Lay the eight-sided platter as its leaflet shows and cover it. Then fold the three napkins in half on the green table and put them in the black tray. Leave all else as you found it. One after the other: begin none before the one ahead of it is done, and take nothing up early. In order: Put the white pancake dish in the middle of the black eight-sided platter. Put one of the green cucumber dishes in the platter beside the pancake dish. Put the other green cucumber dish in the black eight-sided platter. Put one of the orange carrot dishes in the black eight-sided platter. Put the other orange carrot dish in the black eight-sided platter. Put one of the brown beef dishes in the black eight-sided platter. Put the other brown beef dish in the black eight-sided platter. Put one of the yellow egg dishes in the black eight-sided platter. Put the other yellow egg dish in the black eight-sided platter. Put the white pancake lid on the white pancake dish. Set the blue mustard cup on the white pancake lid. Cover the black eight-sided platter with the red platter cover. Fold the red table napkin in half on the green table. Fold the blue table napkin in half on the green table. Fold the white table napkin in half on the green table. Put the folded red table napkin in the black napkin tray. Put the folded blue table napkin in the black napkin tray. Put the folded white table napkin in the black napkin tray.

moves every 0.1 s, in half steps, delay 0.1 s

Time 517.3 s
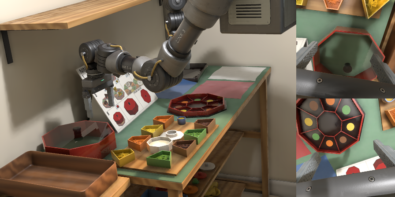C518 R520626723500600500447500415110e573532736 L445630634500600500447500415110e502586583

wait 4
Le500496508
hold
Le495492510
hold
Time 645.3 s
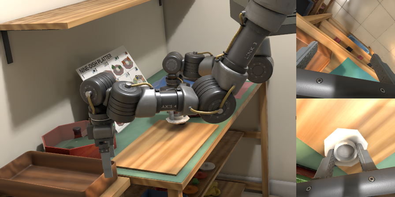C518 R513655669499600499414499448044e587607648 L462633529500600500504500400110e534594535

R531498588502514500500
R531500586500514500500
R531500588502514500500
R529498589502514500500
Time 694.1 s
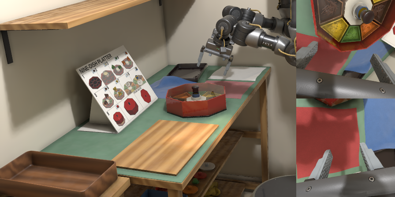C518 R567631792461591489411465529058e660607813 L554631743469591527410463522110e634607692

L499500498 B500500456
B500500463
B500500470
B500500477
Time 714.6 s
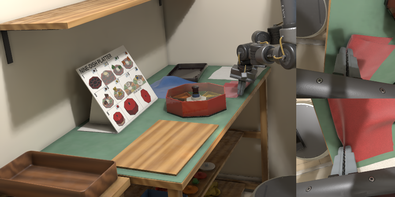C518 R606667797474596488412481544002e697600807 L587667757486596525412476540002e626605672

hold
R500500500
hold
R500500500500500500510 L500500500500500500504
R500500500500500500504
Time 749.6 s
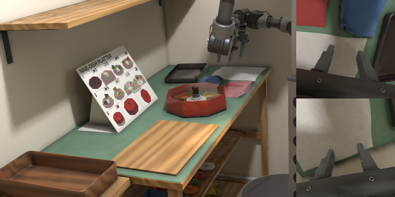C518 R599648864482598510414479547047e671608814 L578647825482598511414479547047e566603746

hold
hold
hold
hold
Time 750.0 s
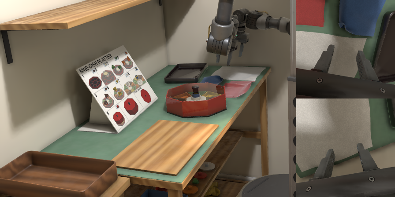C518 R599648865482598510414480547047e671608814 L577648826482598510414480547047e566603746

hold
hold
hold
Le512504493
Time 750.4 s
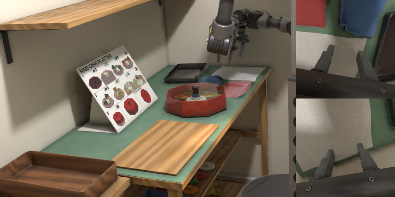C518 R599648864482598510414479547047e671608814 L578648826482598511414479547047e566603746

hold
Le519504493
Le521504497
hold
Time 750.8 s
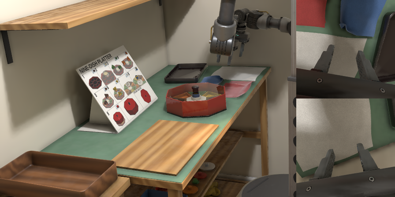C518 R599648864482598510414479547047e671608814 L578648826482598511414479547047e568604745

Le519502500
R503502502501500498500 L504502501501500498500
R508508503501498496500 L509508501501498496500
R514516507502498489500 L518516502501498491500
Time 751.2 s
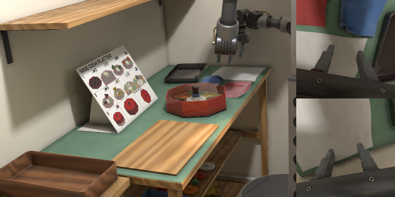C518 R599648864483598511414480547047e672608815 L578648826483598511414480547047e572604745

R520524510503496485500 L524522506503496485500
R525530514502496482500 L532528506502496482500
R527534513501494479500 L533532507503496481500
R525532514502496482500 L531534508502496482500
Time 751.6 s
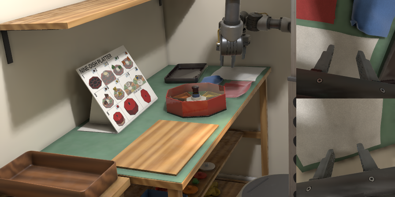C518 R603653866493599511411489545047e674607820 L583653827493599511411488545047e577605744

R520532513501496484500 L524534506501496484500
R513530509500498488500 L517532506500498488500
R509530508498500492500 L511530505498500492500
R506528506 L506528506499500494500
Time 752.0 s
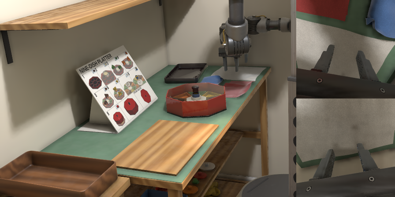C518 R607660869503599512410498543047e675607827 L588660828503599512410497543047e583605744

R503528502498500496500 L504526505498500496500
R502524501 L501526503
R500520500 L499522502
R500514500 L498516499
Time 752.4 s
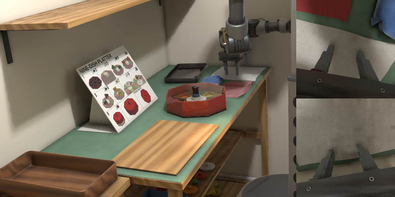C518 R608665870506599511410500543047e674607827 L589665829505599510410500543047e584605746

R500508500 L500508500
R500504500 L500504500
hold
hold
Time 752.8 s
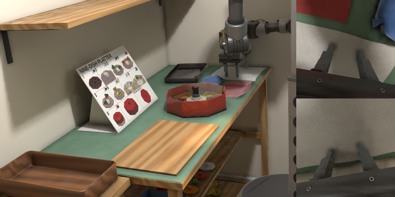C518 R608667870506599511410500543047e673607827 L589667829505599510410500543047e583605747

hold
R500500500
R500502500 L501502498
R500504500 L501504498
R500506500 L500506500
R500506500 L501506503
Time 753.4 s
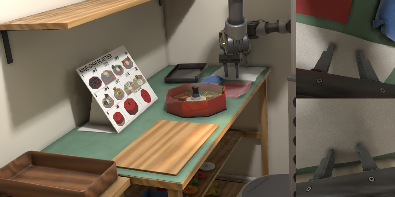C518 R608668870506599511410500543047e673607827 L589668829505599510410500543047e583605747

R500506500 L501506503
R500504500 L502506501
R500506500 L500506500
R499506502500500500495 L500506500501500498495
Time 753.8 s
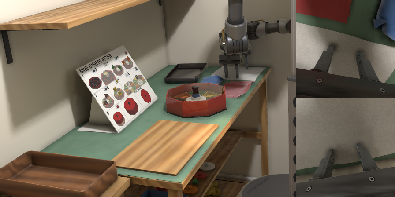C518 R608668870505599511410500543047e673606827 L589668829505599511410500543047e583604747

hold
hold
hold
R502504501500500500493 L500506500500500500493
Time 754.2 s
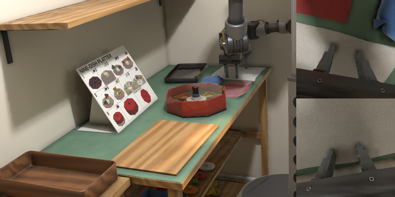C518 R608668870505599511410500543042e673606827 L589668829505599511410500543042e583604747

hold
R502506501
hold
R502506501500500500494 L500506500498500499494
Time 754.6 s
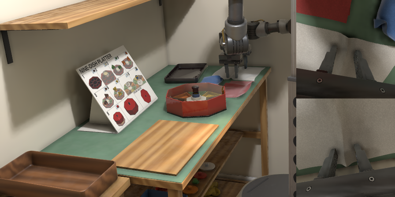C518 R608668870505599511410500543036e673607827 L589668829505599511410500543036e583605747

hold
hold
hold
R500504500500500500493 L501506498500500500493
